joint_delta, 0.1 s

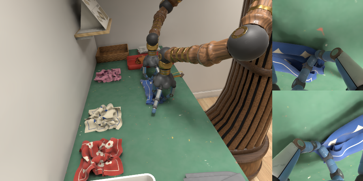R joints 44 60 -116 101 49 -70 48, 577 -108 17, 9 4 -99, 92 39 10, 0, tips 0 -3 174, 146 0 158, 0 16 176, -146 0 158. L joints 53 61 -120 106 49 -70 37, 546 165 15, 7 -4 -100, -85 52 -8, 0, tips 0 4 175, 146 0 158, 0 -15 175, -146 0 157. Torso joints 479. Base. Camera 706 1048 644, -1 -85 -52, -99 7 -10

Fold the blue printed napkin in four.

R495506505502512492495500t500502499i500500500m500490494r499500500 L494511502504515499499500t500497498i500500500m500510494r500500500 T498 B500500500
